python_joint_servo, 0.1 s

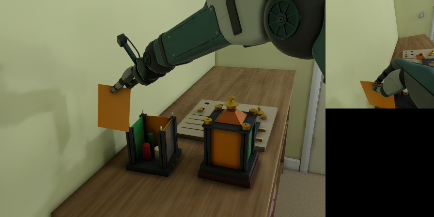R joints 70 55 58 10 74, 384 -776 1087, 75 -35 -56, -51 -85 -14, 0, tips 17 38 124, 18 51 125, 6 45 63. Torso joints 662. Base. Camera 388 36 1353, -15 -91 -38, -98 18 -6
arm.servo_j([1.218, 0.953, 1.016, 0.166, 1.299])
arm.gripper.move(0.000)
arm.move_thumb(0.017, 0.038, 0.124)
arm.move_index(0.018, 0.051, 0.125)
arm.move_middle(0.006, 0.045, 0.063)
torso.move(0.662)
base.move(0.000, 0.000, 0.000)

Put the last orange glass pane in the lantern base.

arm.servo_j([1.217, 0.952, 1.017, 0.166, 1.300])
arm.move_thumb(0.019, 0.047, 0.121)
arm.move_index(0.019, 0.041, 0.122)
